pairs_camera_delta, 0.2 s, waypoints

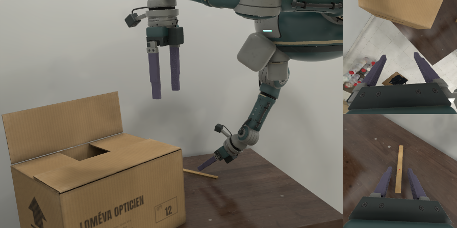R 126 193 1469, -59 52 61, 60 -23 77, 44. L -11 -55 870, 5 96 26, 45 -26 85, 80. Camera 590, -6 -97 -24

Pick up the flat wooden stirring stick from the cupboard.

R: position x=+1 y=+10 z=+2 | L: position x=+1 y=+10 z=+2
